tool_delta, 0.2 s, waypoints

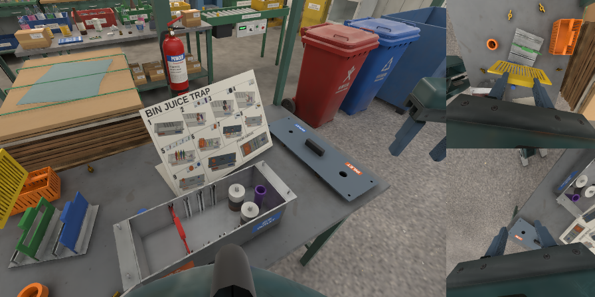R 340 252 258, 1 100 0, -98 0 20, 56. L -432 278 239, -1 100 0, -29 0 96, 49. Base. Camera 569, 0 69 72, 100 0 0

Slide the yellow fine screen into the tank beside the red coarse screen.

R500500500 L447484500501499493490 B500500500
